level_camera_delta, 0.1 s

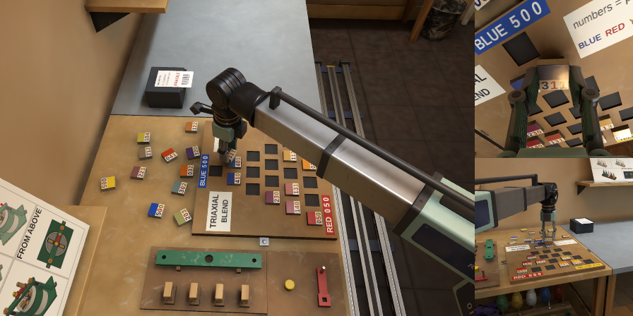R -22 776 612, 0 100 0, 46 0 89, 35. Base. Camera 842, 0 80 60, 100 0 0

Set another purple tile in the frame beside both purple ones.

R552508475500462500491 B500500500
